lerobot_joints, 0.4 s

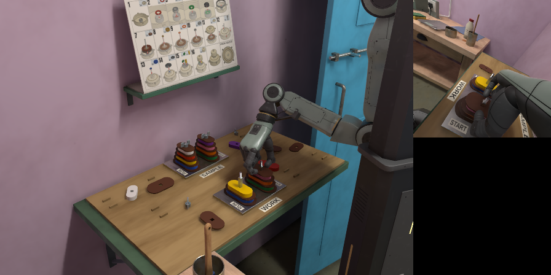R joints -41 -11 118 39 -102 -59, 195 280 78, -17 -9 -98, -41 91 -1, 24, tips 23 26 130, 22 85 131, 8 54 75, -13 52 67. Torso joints 778. Base. Camera -804 756 777, 85 -25 -46, -29 -96 -2
{"j1.pos": -41.4, "j2.pos": -11.0, "j3.pos": 118.1, "j4.pos": 38.8, "j5.pos": -101.8, "j6.pos": -58.7, "grip.pos": 21, "thumb_x.pos": 23.1, "thumb_y.pos": 26.5, "thumb_z.pos": 129.5, "index_x.pos": 22.3, "index_y.pos": 85.3, "index_z.pos": 131.0, "middle_x.pos": 8.3, "middle_y.pos": 54.0, "middle_z.pos": 75.2, "ring_x.pos": -13.3, "ring_y.pos": 52.1, "ring_z.pos": 66.9, "t1.pos": 778.2, "forward.pos": 0.0, "left.pos": 0.0, "turn_left.pos": 0.0}

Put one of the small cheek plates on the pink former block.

{"j1.pos": -41.5, "j2.pos": -11.0, "j3.pos": 118.3, "j4.pos": 38.8, "j5.pos": -101.9, "j6.pos": -58.6, "grip.pos": 25, "thumb_x.pos": 22.7, "thumb_y.pos": 22.5, "thumb_z.pos": 129.5, "index_x.pos": 21.8, "index_y.pos": 89.5, "index_z.pos": 131.0, "middle_x.pos": 8.3, "middle_y.pos": 52.5, "middle_z.pos": 80.7, "ring_x.pos": -13.3, "ring_y.pos": 50.1, "ring_z.pos": 71.4, "t1.pos": 778.2, "forward.pos": 0.1, "left.pos": 0.0, "turn_left.pos": 0.0}
